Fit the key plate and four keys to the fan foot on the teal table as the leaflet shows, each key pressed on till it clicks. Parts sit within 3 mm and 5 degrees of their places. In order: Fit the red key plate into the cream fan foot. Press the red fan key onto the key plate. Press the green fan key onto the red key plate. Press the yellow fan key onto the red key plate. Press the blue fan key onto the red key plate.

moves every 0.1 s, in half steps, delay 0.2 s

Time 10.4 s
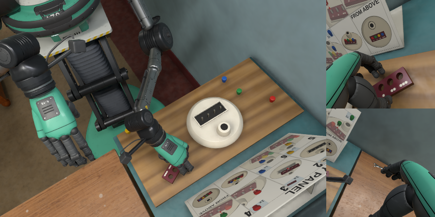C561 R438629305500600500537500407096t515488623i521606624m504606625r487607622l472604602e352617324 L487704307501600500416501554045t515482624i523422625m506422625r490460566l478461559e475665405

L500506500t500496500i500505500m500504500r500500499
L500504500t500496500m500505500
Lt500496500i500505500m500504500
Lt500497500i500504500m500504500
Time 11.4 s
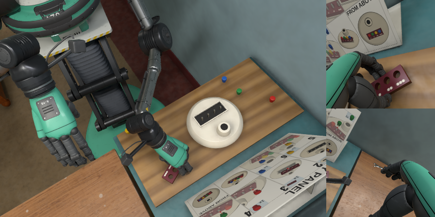C561 R438629305500600500537500407096t515488623i521606624m504606625r487607622l472604602e352617324 L487707307501600500416501554036t515479624i524428625m506428625r490460565l479461559e475666406

L506438506500508500500r500500497l501499498
L518426524500512500500i499510498r500500497l500500498
L530424541501516502500e546492532
L545440561503520501500r500499497l500500498
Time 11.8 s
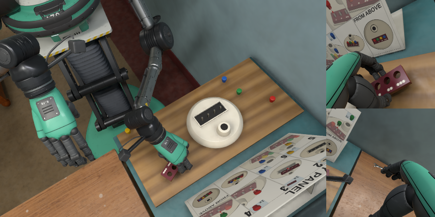C561 R438629305500600500537500407096t515488623i521606624m504606625r487607622l472604602e352617324 L487699308501600500417501556035t515479624i524429625m506429625r490460561l479461555e476665406

L555458573502524499500
L560478582500526500500
L563490585501526502500t502480495r499499499l500499499
L563498587501524502500
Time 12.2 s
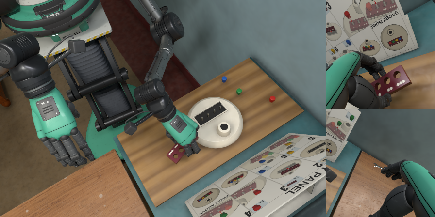C561 R438629305500600500537500407096t515488623i521606624m504606625r487607622l472604602e352617324 L496686319501600500426501567035t515479624i524429625m507429625r491459558l479460553e487664417

L563502585501524502500
L560506582500522500500r500499499l500499499
L555510575500518500500
L545518561500514500500
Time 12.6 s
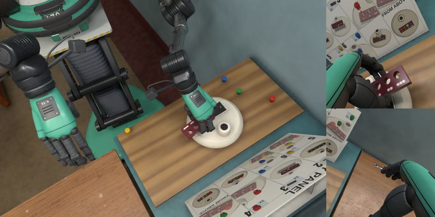C561 R438629305500600500537500407096t515488623i521606624m504606625r487607622l472604602e352617324 L509685337500600500439500579035t515479624i524429625m507429625r490459557l478459552e496661438

L534524546502510499500
L519524527
L510520512
L503512503501500502500
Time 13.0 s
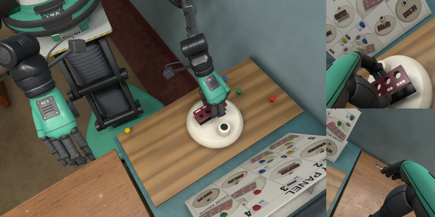C561 R438629305500600500537500407096t515488623i521606624m504606625r487607622l472604602e352617324 L518689349500600500449500586035t515479624i524429625m507429625r490458556l478458551e500656454

L501504502
L501500502500500500500
hold
L498500501
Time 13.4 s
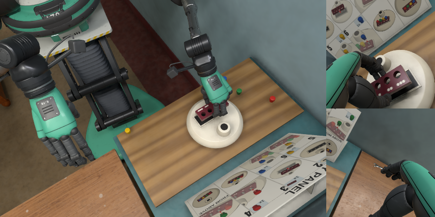C561 R438629305500600500537500407096t515488623i521606624m504606625r487607622l472604602e352617324 L519691351500600500449500586035t515479624i524429625m507429625r490458556l478458551e499656456

L495506497497498497500
L494514495494496494500
L495518497493498492500t503480495m499509498r500499500
L496518499494500489500
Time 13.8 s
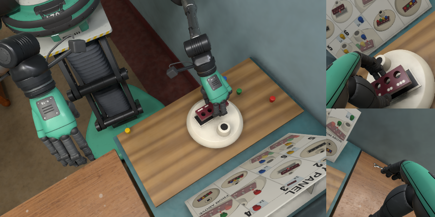C561 R438629305500600500537500407096t515488623i521606624m504606625r487607622l472604602e352617324 L519692351501600500449501586035t515479624i524429625m507429625r490458556l478458551e499656456

L496518501495500491500
L497518503496500495500
L498512501
L500508500
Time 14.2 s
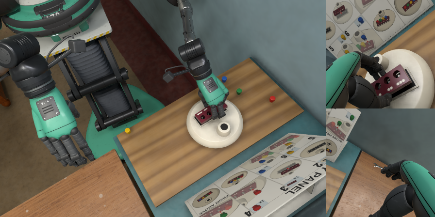C561 R438629305500600500537500407096t515488623i521606624m504606625r487607622l472604602e352617324 L519696350507600495448508585035t516479624i524429625m506429625r490457556l478458551e496658458

L496504501t502481496
L492502502
L494500502504500501500
L496498499508500504500
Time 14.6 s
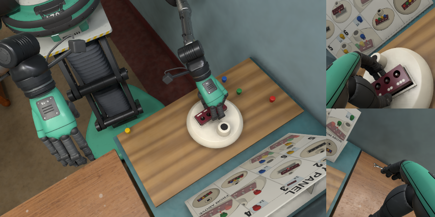C561 R438629305500600500537500407096t515488623i521606624m504606625r487607622l472604602e352617324 L518698351508600495448509585035t516479624i524429625m506429625r490457556l478458551e495659459

L499500498511500507500t502483496i499509498m500508497
L499502496511500507500
L501502497504500507500t502484496
L502502499498498507500m500508498
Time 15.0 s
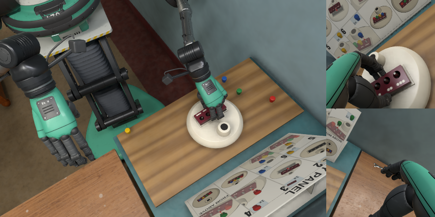C561 R438629305500600500537500407096t515488623i521606624m504606625r487607622l472604602e352617324 L518698351506600498448505585035t515478624i524429625m506428625r490457556l478458551e496658457

L503504501496498508500
L503502501497500505500t503481496m500508498
Lt503480495i499510497m500509497
L500500500
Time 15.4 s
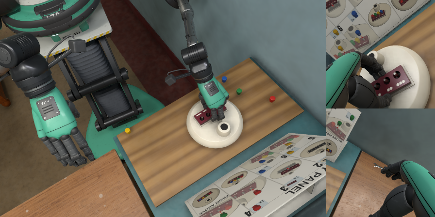C561 R438629305500600500537500407096t515488623i521606624m504606625r487607622l472604602e352617324 L518699351501600500448500585035t515479624i524429625m506428625r490457556l478458551e496658456

Li499510498
hold
Lt502485497i499507499m499506499
Lt501495499i500503499m500502499
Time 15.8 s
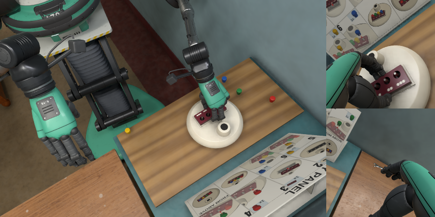C561 R438629305500600500537500407096t515488623i521606624m504606625r487607622l472604602e352617324 L518699351500600500448500585035t515479624i524429625m507429625r490457556l478458551e496658456

L500502500t500501500i500500499m500499500
Lt500501500i500499500
L500500500t500501500i500498500m500498500
L500498500t500502500i500497500m500497500
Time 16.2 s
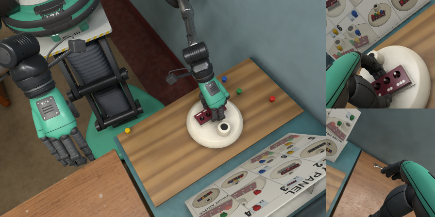C561 R438629305500600500537500407096t515488623i521606624m504606625r487607622l472604602e352617324 L518699351500600500448500585037t515480624i524428625m506428625r490457556l478458551e496658456

L500496500i500497500m500496500
L500486500t500502500i500498500
L503474501r500501502l500500503
L509456501i500499500r500502506l500501503
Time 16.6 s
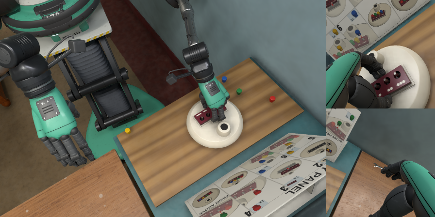C561 R438629305500600500537500407096t515488623i521606624m504606625r487607622l472604602e352617324 L518699351500600500448500585042t515482624i524425625m506425625r490457556l478458551e496658456

L523444505500498500500t500496500i500502500m500502500r500502510l501502508
L550446513500494500500t500495500i500504500m500504500
L578460521501492502500t500495500
L596474524501492502500t500496500i500504500m500504500r500500501
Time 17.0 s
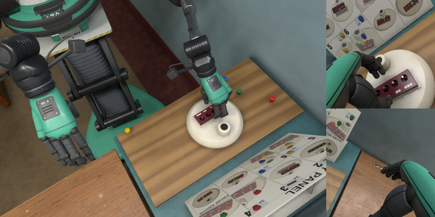C561 R438629305500600500537500407096t515488623i521606624m504606625r487607622l472604602e352617324 L520691351500600499447501585044t515483624i524425625m506424625r490459562l478460555e499656456

L602486524500492500500t500496500i500504500m500504500
L603494526499492498500t500496500
L603498526499490498500t500498499i499500500m500500501
L601504527501490497500t500492498i499503499m500503499r500500498l500500499
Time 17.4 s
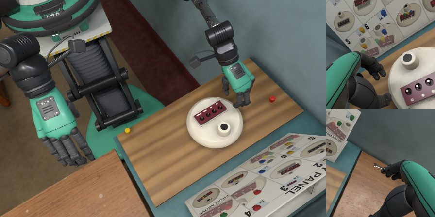C561 R438629305500600500537500407096t515488623i521606624m504606625r487607622l472604602e352617324 L538685355499600500443500582033t515477624i524430625m506429625r490459566l479461559e503651456

L598512525502492499500t500499500i500500501m500500501r500501500l500501500
L593524523500492500500t500493499i500503500m500504499r500500499l500500499
L582538520499492498500t501488497i500506499m500506498r500500497l500500497
L557548515t500503501i501500500m500501500r500500501l500500501
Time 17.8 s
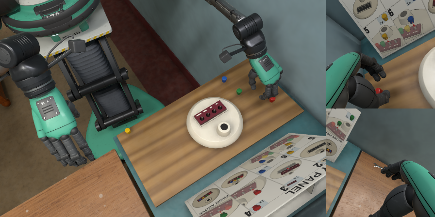C561 R438629305500600500537500407096t515488623i521606624m504606625r487607622l472604602e352617324 L560686361499600500438499578024t515471623i523432625m506432625r490460565l479461559e506648454

L532548509499496498500i500498500m500498501
L514540504i500496501r500500502l500500502
L504528501
L500514500
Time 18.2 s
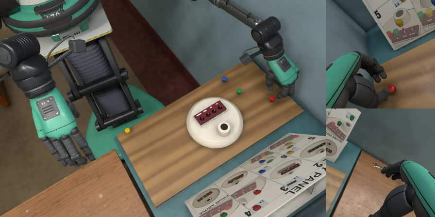C561 R438629305500600500537500407096t515488623i521606624m504606625r487607622l472604602e352617324 L573694364499600500435500576022t515470624i524434625m506434625r490460566l479461559e507648450

hold
hold
hold
L500508500
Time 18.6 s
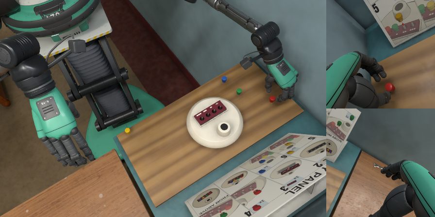C561 R438629305500600500537500407096t515488623i521606624m504606625r487607622l472604602e352617324 L573698364500600500434500575027t515474624i523432625m506432625r490460566l478461559e507650450

L501518502
L500526500
L500528500
L498522501
L498514501t500496500i500503500m500502500
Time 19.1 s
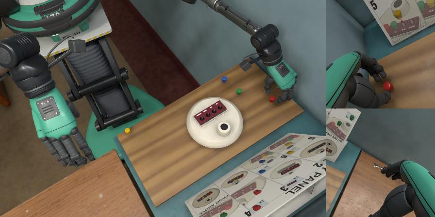C561 R438629305500600500537500407096t515488623i521606624m504606625r487607622l472604602e352617324 L574700364500600500434500575027t515474624i523432625m506432625r490460566l478461559e506650449

L500508500t500491500i500508500m500508500
L500504500t500495500i500505500m500504500
Lt501491498i500504499m500504499r500500499l500500499
Lt500499500i500502500m500502500r499500500l501500500
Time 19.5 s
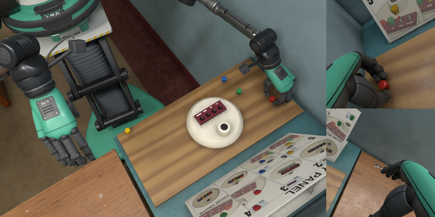C561 R438629305500600500537500407096t515488623i521606624m504606625r487607622l472604602e352617324 L574705364500600500434500575021t515471625i524435626m506435625r490460566l478461559e505651448

Lt500499500i500505500m500504500
Lt500495498i500503499m500502499
L500498500t502483494i499506497m499506497r500500497l500500498
L500490500t503473489i498510496m499510495
